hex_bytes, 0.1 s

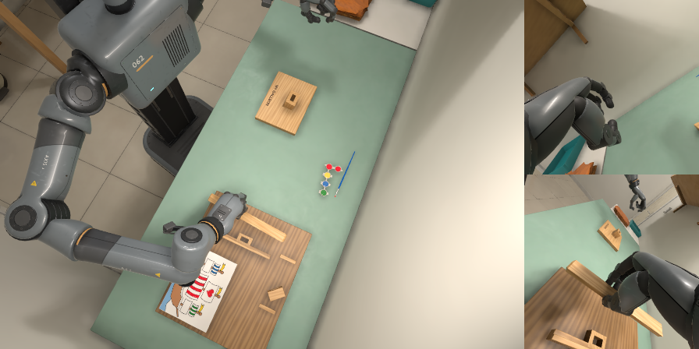R -68 793 108, 22 98 1, 46 -11 88, 18, tips 16 29 123, 25 64 125, 6 63 125, -13 42 56. L 203 723 689, 54 82 -22, -75 58 31, 11, tips 17 -27 107, 26 -66 109, 6 -44 75, -13 -40 67. Camera 1654, 1 97 26, 100 -1 0

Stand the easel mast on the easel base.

8258637C279773983EF918008008008008008008008008008008008007FF800800800800800E15800800800800800800800800800800800800
